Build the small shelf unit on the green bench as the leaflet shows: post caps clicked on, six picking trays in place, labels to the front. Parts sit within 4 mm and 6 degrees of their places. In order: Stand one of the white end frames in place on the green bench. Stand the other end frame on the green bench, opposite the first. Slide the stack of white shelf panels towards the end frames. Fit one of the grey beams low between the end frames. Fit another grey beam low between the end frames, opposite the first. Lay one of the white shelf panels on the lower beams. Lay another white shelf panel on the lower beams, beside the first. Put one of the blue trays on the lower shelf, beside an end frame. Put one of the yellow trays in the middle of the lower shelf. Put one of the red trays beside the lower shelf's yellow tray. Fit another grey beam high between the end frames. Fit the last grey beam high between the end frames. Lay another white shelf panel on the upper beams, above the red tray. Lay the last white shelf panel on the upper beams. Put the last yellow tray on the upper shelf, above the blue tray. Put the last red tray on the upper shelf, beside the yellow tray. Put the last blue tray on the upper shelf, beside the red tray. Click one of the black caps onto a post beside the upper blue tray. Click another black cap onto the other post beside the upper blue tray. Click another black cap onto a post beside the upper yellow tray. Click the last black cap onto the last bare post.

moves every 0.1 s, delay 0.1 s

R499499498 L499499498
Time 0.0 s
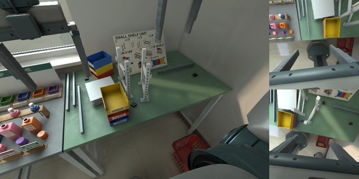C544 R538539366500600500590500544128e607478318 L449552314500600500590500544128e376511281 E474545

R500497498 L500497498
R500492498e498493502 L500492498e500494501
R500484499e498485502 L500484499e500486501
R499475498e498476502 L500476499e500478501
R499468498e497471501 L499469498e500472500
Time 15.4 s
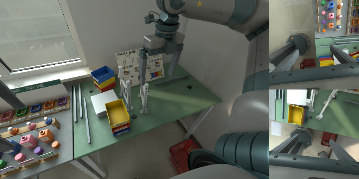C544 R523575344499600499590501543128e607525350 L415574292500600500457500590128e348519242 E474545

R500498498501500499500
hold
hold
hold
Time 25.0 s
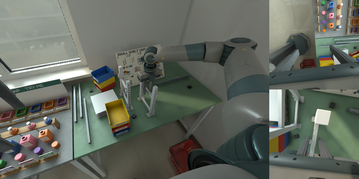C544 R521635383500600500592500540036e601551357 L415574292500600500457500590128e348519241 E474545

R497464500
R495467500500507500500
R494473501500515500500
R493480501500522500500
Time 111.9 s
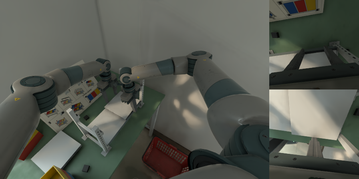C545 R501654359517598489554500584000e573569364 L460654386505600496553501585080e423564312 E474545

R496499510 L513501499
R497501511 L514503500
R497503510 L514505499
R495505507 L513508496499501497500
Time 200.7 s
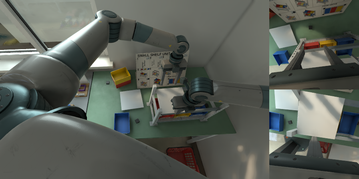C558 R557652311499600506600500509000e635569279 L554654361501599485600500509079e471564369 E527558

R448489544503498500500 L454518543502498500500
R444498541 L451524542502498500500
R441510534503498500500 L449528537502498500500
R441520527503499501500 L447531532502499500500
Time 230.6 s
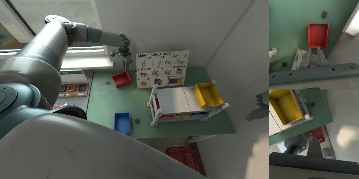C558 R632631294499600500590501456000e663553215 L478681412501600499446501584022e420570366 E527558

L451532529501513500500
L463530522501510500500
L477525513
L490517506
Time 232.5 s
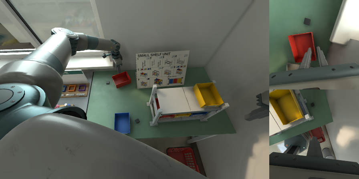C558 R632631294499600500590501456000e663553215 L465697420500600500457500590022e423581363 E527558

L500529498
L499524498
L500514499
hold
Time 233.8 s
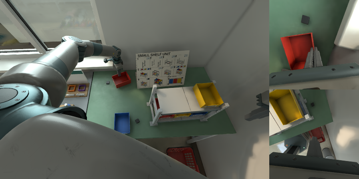C558 R632631294499600500590501456000e663553215 L465706420500600500457500590002e427587362 E527558

L500474499
L499474499e493482505
L499478498
hold
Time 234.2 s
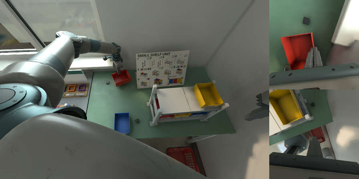C558 R632631294499600500590501456000e663553215 L465699420500600501457499590002e424581363 E527558

L499492499
L500496499
hold
hold
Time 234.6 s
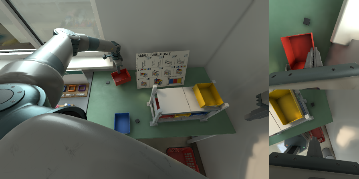C558 R632631294499600500590501456000e663553215 L465697420500600500457500590002e423580364 E527558

L499489499
L500478498
L502459496
L505445491
L509436485499496500500
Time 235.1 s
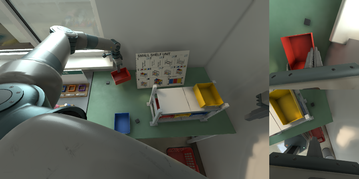C558 R632631294499600500590501456000e663553215 L465690420500600501457499590002e418573364 E527558

L514433477499493500500
L518434471499490500500
L521435466499490500500e483464499
L523437465499489500500e489467500
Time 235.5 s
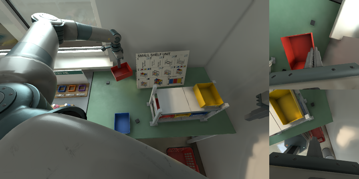C558 R632631294499600500590501456000e663553215 L470669413500600501451499587002e410561364 E527558

L524438463499489500500e492468500
L526440461499489500500
L529444458499489500500
L534454453499486500500
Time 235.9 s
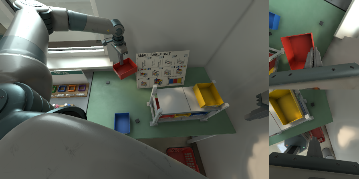C558 R632630294499600500590501456000e663553215 L478649402500600501441499580002e407551364 E527558

L540464449499484500500
L544474446499482500500e525489510
L547480445499481500500e534491512
L550482446499481500500e540491513
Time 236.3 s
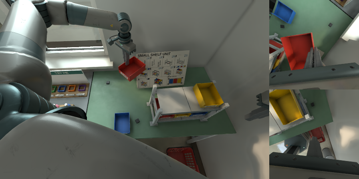C558 R632631295499600500590501456000e663553215 L491638386500600501427499569002e412546366 E527558

L551483447499481500500e545494513
L552483449499481500500e550494513
L554483451499481500500e555494511
L556486453499481499500e559495510
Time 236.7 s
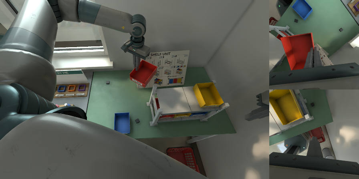C558 R632631294499600500590501456000e663553215 L507633370499600501414499552002e427544370 E527558

L558492454499481499500e565499507
Re500499502 L560496457500481499500
L562501459500481500500e571506502
L563502461500481500500e573508498
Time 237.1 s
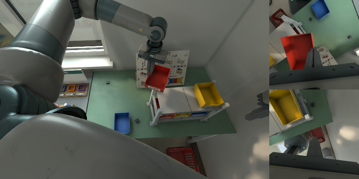C558 R631630294499600500590501456000e663552215 L526629355499600500405499532002e449542372 E527558

L563504462499481499500e571511494
L564502464500482499500
L565500466500482499500
L565499467500482499500
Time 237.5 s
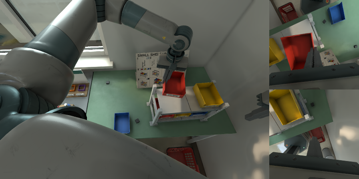C558 R631630294499600500590501456000e662553215 L547631344499600500401499512002e472545370 E527558

L561499470500483499500
L546504477500487499500
L528509485500492499500
L512509493
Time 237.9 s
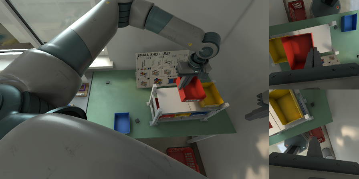C558 R631630295499600500590501456000e662553216 L566631335499600499400498494002e489547364 E527558

hold
hold
hold
hold
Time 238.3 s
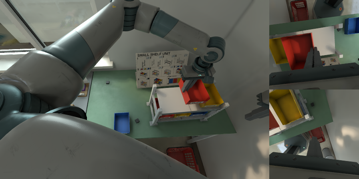C558 R631630295499600500590501456000e662553216 L568633334499600499400499492002e490548364 E527558

L499499499
L498501499501500499500
L498504500501499499500
L497510500
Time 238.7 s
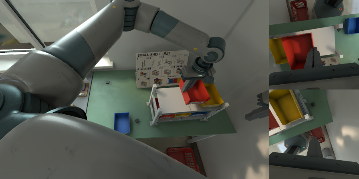C558 R631630295499600500590501456000e662553216 L568634334500600500400500492002e490549364 E527558

L498517500501499499500
L498525500
L499531500
L498532500
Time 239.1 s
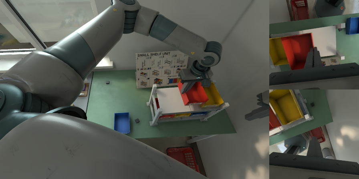C558 R631630295499600500590501456000e662553216 L568640334500600500400500491002e490553364 E527558

L499527499
L499520499
L498515499
L498510499500500500520
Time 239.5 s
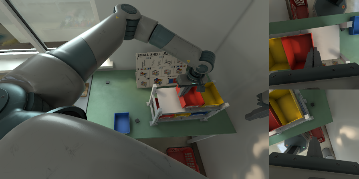C558 R631630295499600500590501456000e662553215 L568649334500600501400500491002e491558363 E527558

hold
hold
hold
L499499500
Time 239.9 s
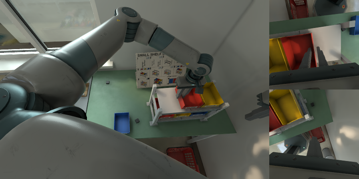C558 R631630295499600500590501456000e662553216 L568651334500600500400500491022e491559363 E527558

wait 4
L498499500
hold
hold
L498490499e501493500
L497480499e498486502
L493467499e495479504
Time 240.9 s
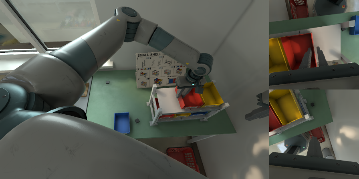C558 R631630295499600500590501456000e662553216 L568649334500600501400500491022e491558363 E527558

L488462498500502500500e490477506
L479467498499509500500e481480509
L470478497497516500500e476487510
L461492496496521500500e470495511
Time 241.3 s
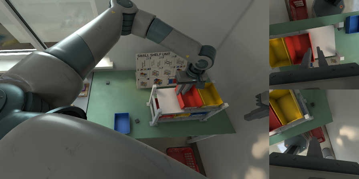C558 R631631295499600500590501456000e662553216 L562640334500600500400500499022e485552366 E527558

L455501495495524501500
L451508495495525501500
L450512494496525501500
L449517494496525501500
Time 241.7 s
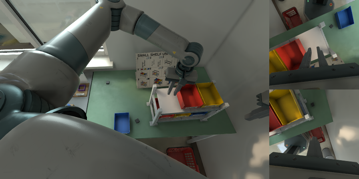C558 R631630295499600500590501456000e662553215 L548640332499600495403501525022e473552369 E527558

L449520494496525502500
L449523495496525502500
L449525495496524503500
L449529495496524503500e471513502
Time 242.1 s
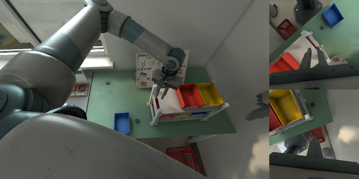C558 R631630295499600500590501456000e662553215 L532648331495600492414500551022e462556371 E527558

L449531495497524503500e473513501
L448533495497525503500e474514500
L448535495497525503500e474517499
L448538495497525503500e475519498
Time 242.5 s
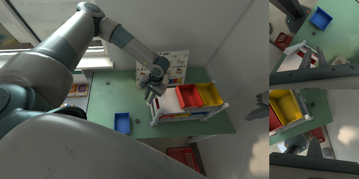C558 R631631295499600500590501456000e662553215 L516659329489599490431500573022e453561371 E527558

L448541496497525503500e478519497
L448543496498525503500
L448543496498525503500
L448543496498525504500
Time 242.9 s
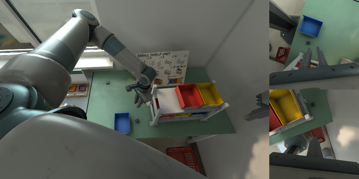C558 R632631295499600500590501456000e662553215 L500673328483598491454500589022e445567370 E527558

L448542497499524504500
L449541497499524504500e477529491
L451539497499524504500e472534488
L457533497500521503500e470533487
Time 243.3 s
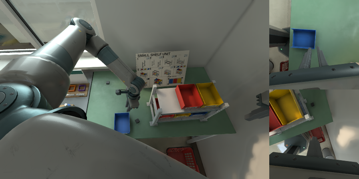C558 R631631295499600500590501456000e662553215 L484686327477597495480500598022e438576368 E527558

L466525498500516502500e477525489
L479515499
L490507499500505501500
hold
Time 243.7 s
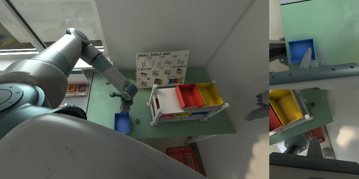C558 R632630295499600500590501456000e663553216 L476693327475597498494501600022e432582365 E527558

hold
hold
hold
L500507500501499500500
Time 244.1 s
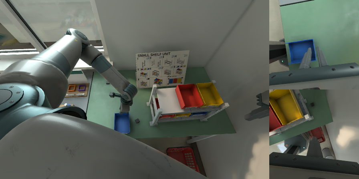C558 R632630295499600500590501456000e662553216 L475693327474597498495501600022e432582365 E527558

L500515500
L501526499
L500532499
L500531499
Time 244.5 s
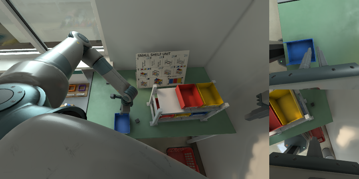C558 R632630295499600500590501456000e663553216 L476700327474596499494500600022e434586364 E527558

L499525500
L499515499
L499507499500500499500
L499502499
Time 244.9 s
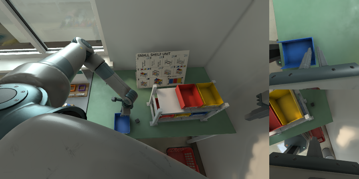C558 R632630295499600500590501456000e663553216 L476706327474597499494500600022e435591362 E527558

L499500500500500499478
hold
hold
hold
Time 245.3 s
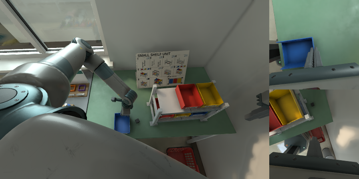C558 R632630295499600500590501456000e663553216 L476706327474597498494500600002e434591362 E527558

hold
L499495500
L499489500e502492503
L499481499
L499475499
L499475499
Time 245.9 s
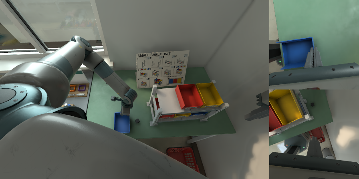C558 R632631295499600500590501456000e663553216 L476702327475597499494500600002e433588363 E527558

L499479499
L499487499
L499493499
hold
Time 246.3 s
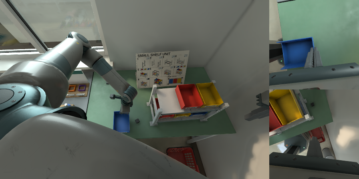C558 R632631295499600500590501456000e663553216 L476697327475597499494500600002e432585364 E527558

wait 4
L500499499
hold
hold
L503493501
L508484502
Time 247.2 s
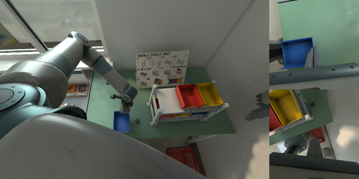C558 R632631295499600500590501456000e663553216 L476696327475597499494500600002e433585364 E527558

L516468505
L523455506e516473511
L528446508e520466513
L531441508e522462513
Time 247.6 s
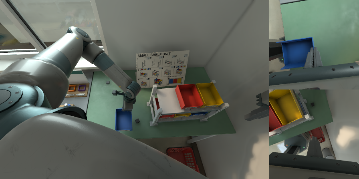C558 R632631295499600500590501456000e663553216 L482686329475597499494500600002e434580366 E527558

L530439509500499501500e522462511
L529438508e521460510
L528437508
L528437508
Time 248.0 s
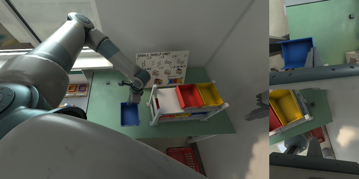C558 R632631295499600500590501456000e662553215 L493665332474597499493500600002e442565371 E527558

L528436508
L528437508
L531439509e521458503
L535443510
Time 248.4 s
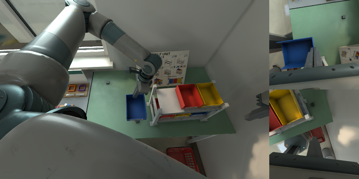C558 R632631295499600500590501456000e662553215 L502644335474597499493500600002e448552372 E527558

L542449513500499500500
L549457514
L555472516
L560487518500499500500
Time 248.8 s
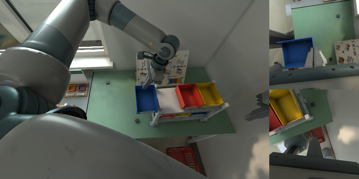C558 R631630295499600500590501456000e662553216 L518630340474597498493500600002e459542372 E527558

L563499519
L563505519
L562506519500500499500
L558505517
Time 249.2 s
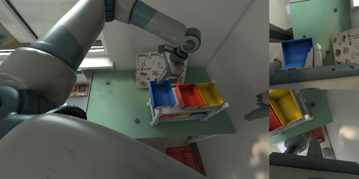C558 R631630294499600500590501456000e662553215 L538630346473596497492500600002e476544369 E527558

L543508513
L525511508
L510511504
hold
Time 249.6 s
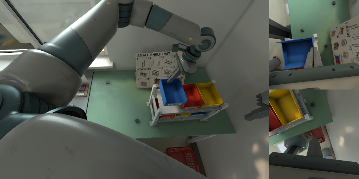C558 R631631295499600500590501456000e662553216 L549633349474596497492500600002e485547366 E527558

hold
hold
L499499499
L499499499500499500500
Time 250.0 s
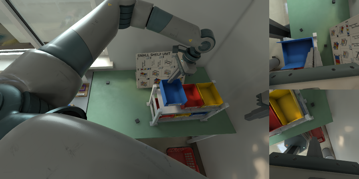C558 R631630295499600500590501456000e662553215 L550634350474597498492500600002e486547366 E527558

hold
hold
hold
hold
hold
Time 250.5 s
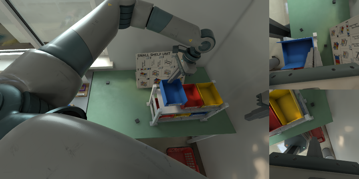C558 R631630294499600500590501456000e662553215 L550634350474597498491500600002e486547366 E527558

L498498499
L497498499
hold
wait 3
L499504499
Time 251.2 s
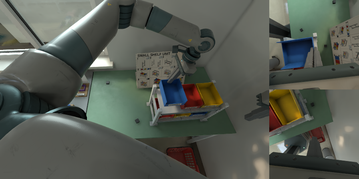C558 R631630295499600500590501456000e662553215 L549634350474597498491500600002e485547366 E527558

L499511499500501500500
L499523499e507513497
L498532499
L498535500
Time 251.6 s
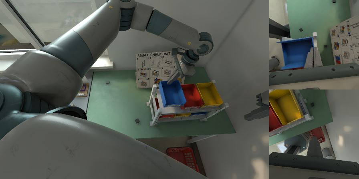C558 R631631295499600500590501456000e662553216 L550641350474596498492500600002e487551365 E527558

L498534500
L499526499
L499518499500500499520
L499510499
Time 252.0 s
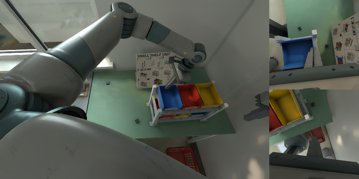C558 R631632294499600500590501456000e662554215 L549651350474596498492500600002e487557364 E527558

hold
hold
hold
hold
L498491500
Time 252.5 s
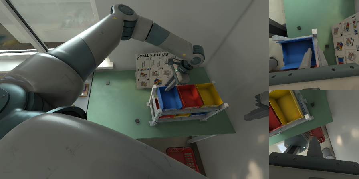C558 R631632295499600500590501456000e662554216 L550652350474597498492500600022e487558364 E527558

L496481500
L490469503500498500500
L482463507500495499503
L469466513500489498500
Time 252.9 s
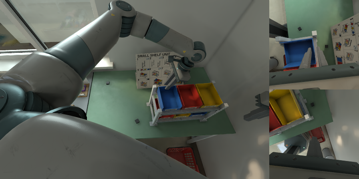C558 R631632295499600500590501456000e662554216 L548646350474597498491500600022e486555365 E527558

L457474519501483497503
L446486523501479497500
L441496525501477496500
L439508526501476496500
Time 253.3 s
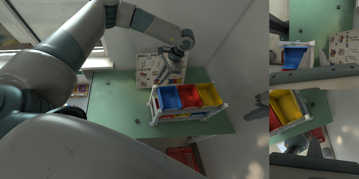C558 R631632295499600500590501456000e662554216 L533638357479598494470499595028e465549371 E527558

L440517526501477497504
L441526525501477497500e436513501
L443531525502478497500e440514498
L443535524502479497500e442517495
